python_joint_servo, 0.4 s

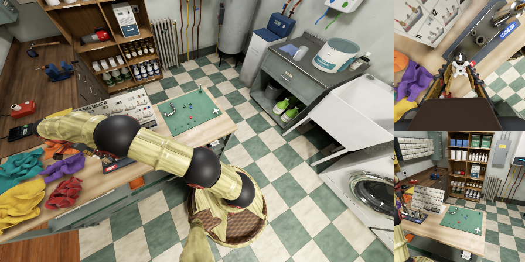R joints -52 42 17 56 0 65 93, 496 600 146, 0 -1 -100, -65 -76 0, 39. Torso joints 245. Base. Camera 39 174 860, 46 -19 -86, -38 -93 1
arm.servo_j([-0.912, 0.725, 0.296, 0.985, -0.006, 1.134, 1.617])
arm.gripper.move(0.039)
torso.move(0.245)
base.move(0.000, 0.000, 0.000)

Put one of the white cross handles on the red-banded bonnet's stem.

arm.servo_j([-0.911, 0.731, 0.309, 0.992, -0.006, 1.106, 1.616])
arm.gripper.move(0.029)
